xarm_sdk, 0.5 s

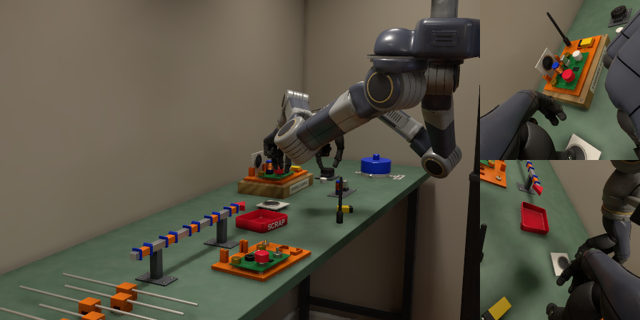R 401 -260 140, 0 0 -100, 71 70 0, 17, tips 15 25 124, 15 70 126, 6 43 74, -10 40 66, -21 39 59. L 532 -216 124, -1 0 -100, -76 65 1, 43, tips 15 -18 124, 24 -75 125, 6 -76 125, -10 -40 66, -21 -39 60. Base. Camera -301 1623 533, 46 -87 -19, -88 -47 1
right.set_servo_cartesian([400.9, -260.0, 139.6, 180.0, 0.0, 134.6])
right.set_gripper_position(147)
right.move_thumb(15.1, 25.1, 124.0)
right.move_index(15.0, 70.2, 125.6)
right.move_middle(6.5, 43.3, 74.1)
right.move_ring(-9.9, 40.1, 66.1)
right.move_little(-21.1, 39.2, 59.2)
left.set_servo_cartesian([532.4, -216.2, 124.2, 179.4, -0.3, -130.7])
left.set_gripper_position(377)
left.move_thumb(15.3, -17.8, 124.1)
left.move_index(24.0, -75.1, 125.2)
left.move_middle(6.1, -75.6, 125.4)
left.move_ring(-9.8, -40.1, 66.3)
left.move_little(-21.5, -38.9, 59.6)
base.move(0.0, 0.0, 0.0)

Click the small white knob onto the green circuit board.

right.set_servo_cartesian([401.3, -260.4, 139.2, 180.0, 0.0, 134.6])
right.set_gripper_position(144)
right.move_thumb(15.0, 25.3, 124.0)
right.move_index(14.8, 70.3, 125.5)
right.move_middle(6.4, 43.4, 74.1)
right.move_ring(-9.9, 40.2, 66.1)
right.move_little(-20.8, 39.1, 59.3)
left.set_servo_cartesian([533.1, -216.7, 123.8, 179.4, -0.3, -130.7])
left.set_gripper_position(378)
left.move_thumb(15.0, -17.0, 124.1)
left.move_middle(6.0, -75.5, 125.4)
left.move_ring(-9.9, -40.3, 65.6)
left.move_little(-21.1, -39.2, 59.0)
base.move(0.0, -141.3, 0.2)
